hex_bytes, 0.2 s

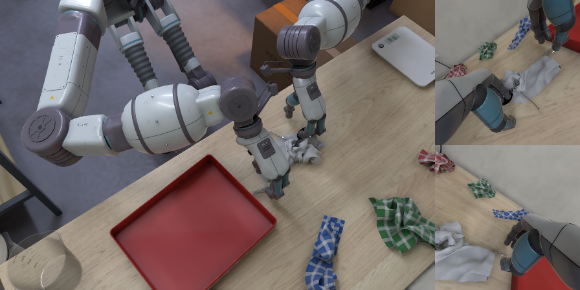R 123 875 412, -1 100 2, 55 2 -84, 35, tips 22 33 152, 30 86 154, 6 89 154. L 229 909 601, -10 99 12, -61 -16 78, 46, tips 21 -25 153, 30 -91 155, 6 -91 154. Base. Camera 1790, 0 87 50, 100 0 0

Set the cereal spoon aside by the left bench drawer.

7C682880C7D47F4814A1E8008008008008008008008008008008008008008008009B6800800800800800800800800800800800800
